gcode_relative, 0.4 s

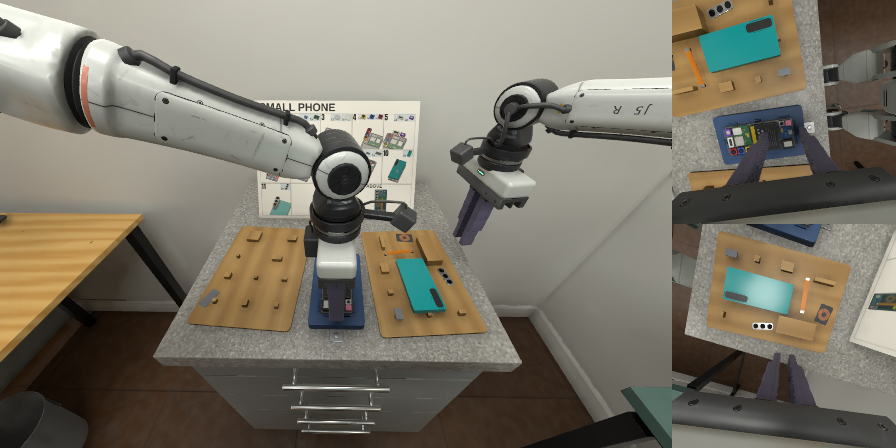R 533 -273 67, 0 0 -100, 99 14 0, 14. L 401 -1 39, 1 0 -100, -100 1 -1, 56. Base. Head 0 40. Camera 155 0 418, 77 0 -64, 0 -100 0

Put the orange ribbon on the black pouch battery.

T1 G91 G1 X0.1 Y3.5 Z-0.8
T2 G91 G1 X0.9 Y8.4 Z3.8 A0.0 B0.2 C-0.7 S56.1
